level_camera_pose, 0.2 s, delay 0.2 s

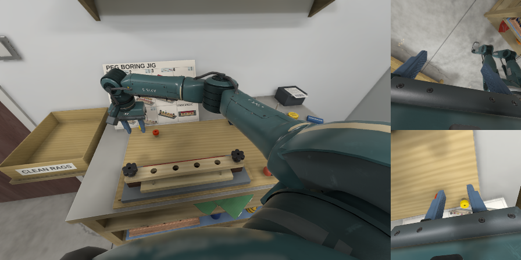R -233 394 441, -1 99 11, -99 0 -11, 44. L -558 207 -189, 0 100 0, 81 0 59, 110. Base. Head -36 42. Camera 496, 0 67 74, 100 0 0
R442599360499599511401500489044 L361552203500600500581500559110 B500500500 E500500

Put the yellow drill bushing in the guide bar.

R438605379494599515407500464044
